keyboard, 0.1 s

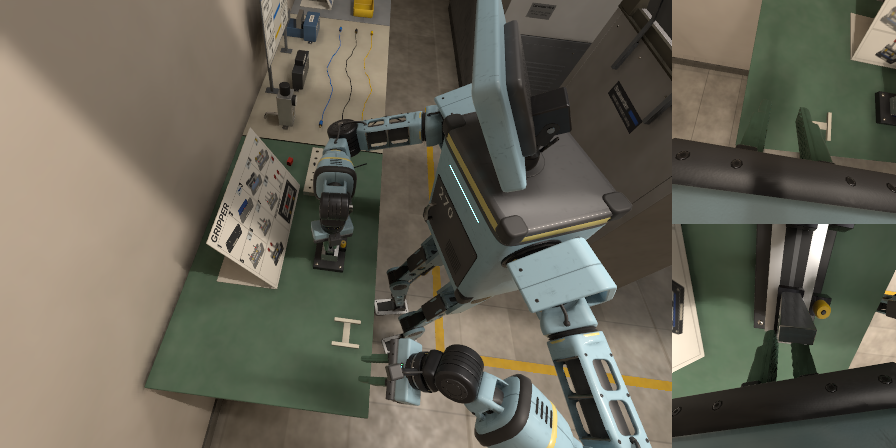R 37 872 465, 0 100 0, 97 0 24, 15. L 112 748 100, -66 74 12, 17 0 98, 30. Base. Camera 984, 5 85 53, 100 -6 0

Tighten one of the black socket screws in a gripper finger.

R> w1 q1 z8
